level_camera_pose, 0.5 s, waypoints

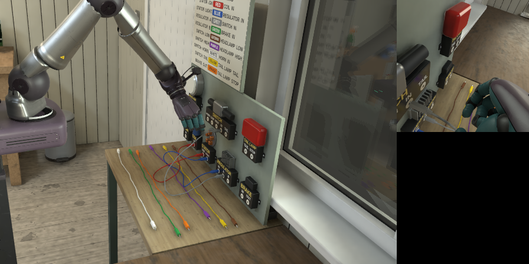R 40 518 1244, 34 93 15, 42 -1 -91, 7, tips 18 31 107, 18 63 108, 6 43 74, -10 40 67, -21 39 59. Base. Camera 742, 3 39 92, 100 -7 0
R510630561534593515542499409007t500500500i500500500m500500500r500500500l500500500 B500500500

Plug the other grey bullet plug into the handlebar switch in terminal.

R521629565534593515540500408006m500500499
